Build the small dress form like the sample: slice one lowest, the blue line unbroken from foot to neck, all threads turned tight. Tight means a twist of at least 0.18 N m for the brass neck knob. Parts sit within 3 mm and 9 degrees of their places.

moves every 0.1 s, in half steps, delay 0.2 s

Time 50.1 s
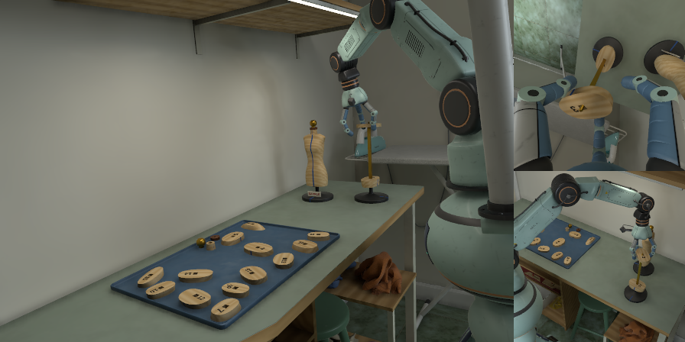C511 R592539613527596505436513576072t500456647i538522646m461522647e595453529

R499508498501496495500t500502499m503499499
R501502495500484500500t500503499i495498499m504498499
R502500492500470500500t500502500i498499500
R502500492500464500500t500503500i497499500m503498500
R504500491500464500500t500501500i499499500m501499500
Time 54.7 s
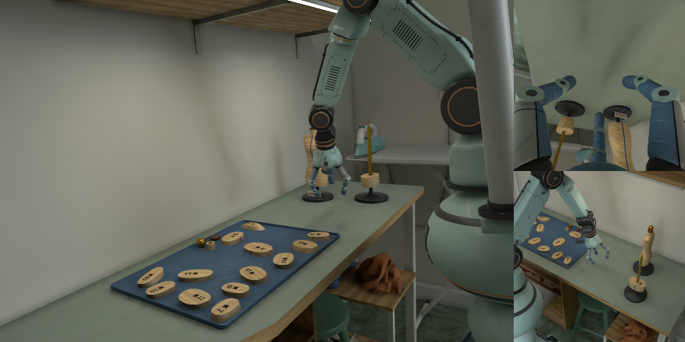C511 R551579564509596528430486570077t500453646i540523646m460523646e574446510

R445496444499530519500
R443494445498532517500
R444494447498532517500
R441494446498532517500
R441494446497532518500
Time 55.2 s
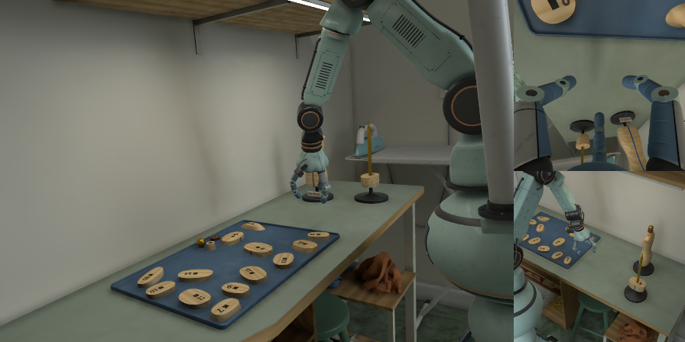C511 R536578548502596527458477588077t500453646i540523646m460523646e569444502

R440496444497532518500
R440496444497530518500
R439498442496530516500
R438500439496532516500
R434504436494532517500
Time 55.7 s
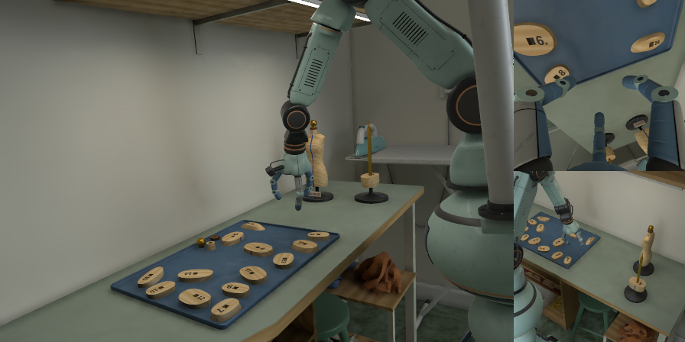C511 R521577534494597525487474596077t500453646i540523646m460523646e564443494

R431510436494532517500
R430516434494532517500
R435526438495528515500
R445532448495524512500
R464532465496516509500
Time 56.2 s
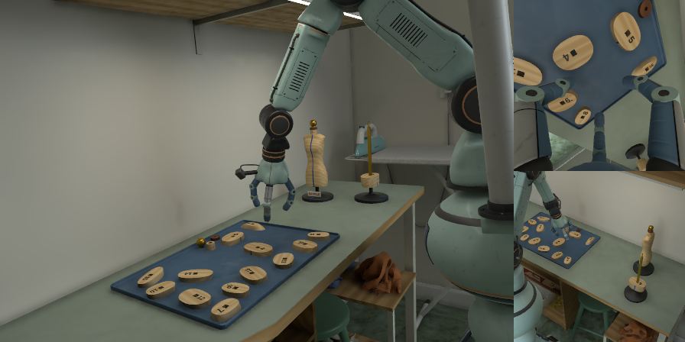C511 R500579515486596523524480595077t500453646i540523646m460523646e556447486

R481522483497510506500
R493512492
hold
hold
hold
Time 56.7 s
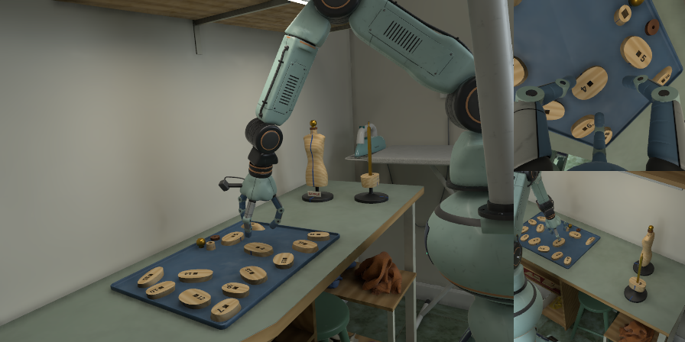C511 R491585506483596523538485591077t500453646i540523646m460523646e549453483

hold
R493524508500484500500
R487548517500472500500
R486554515500480500500
R492546509
R496534505
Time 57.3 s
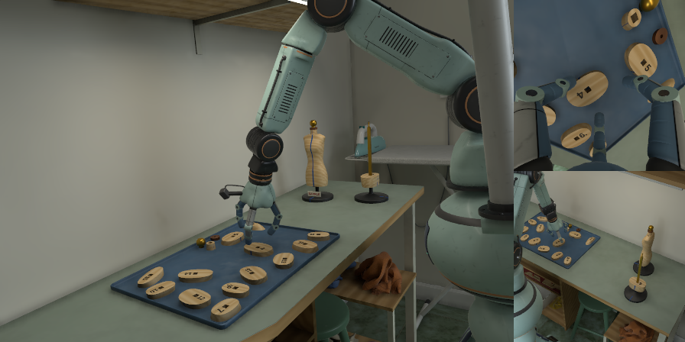C511 R489592509480596520527486595077t500453646i540523646m460523646e546456485

R498524501
R500514500
R500506500
hold
Rt500500501
